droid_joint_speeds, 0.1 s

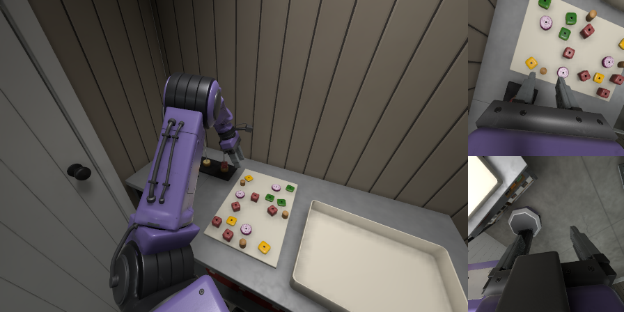R joints 170 74 46 105 42 164 135, 374 -403 356, 0 0 -100, 0 -100 0, 94. L joints 147 24 -42 84 52 -74 86, 467 552 150, 24 -29 -93, -79 -62 -1, 42. Torso joints 748. Base. Head 55 36. Camera 100 71 620, 46 66 -59, 82 -58 0

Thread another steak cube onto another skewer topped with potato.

[0.00, 0.01, -0.01, 0.00, 0.00, 0.00, -0.01, 0.00, -0.08, -0.27, 0.34, 0.51, -0.03, 0.48, -0.45, 0.56, 0.001, 0.000, 0.000, 0.00, 0.00, 0.00]
